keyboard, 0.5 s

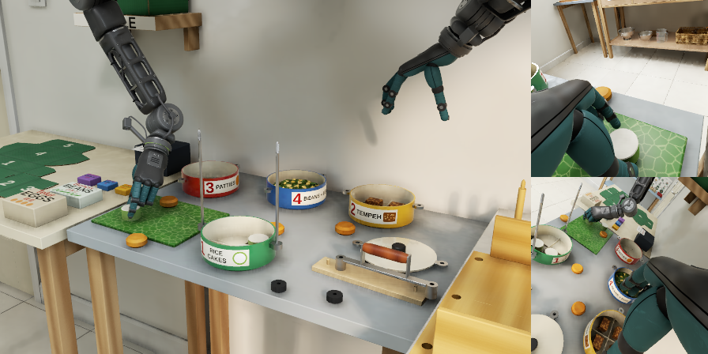R 296 252 1126, 0 100 0, -85 0 52, 96, tips 15 -12 123, 21 106 124, 4 106 125, -13 107 122. L -308 499 1232, -39 91 -10, -23 0 97, 33, tips 15 -14 124, 15 -80 125, 6 -43 74, -10 -40 66. Base. Camera 1294, 0 33 95, 100 0 0

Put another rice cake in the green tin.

L> f3 s1 x8 thumb 0 -6 0 index 0 5 0
